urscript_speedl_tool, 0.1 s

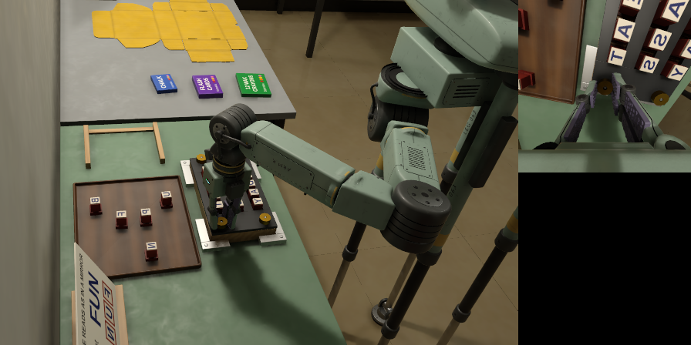R 31 819 821, 0 100 0, 87 0 49, 23. Base. Camera 879, 9 63 77, 99 -14 0

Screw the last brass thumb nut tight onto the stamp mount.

speedl(in_tool([0.004, -0.002, 0.001, 0.00, 0.00, 2.20]), a=5)
rq_move(217)
set_base([0.000, 0.000, 0.00])
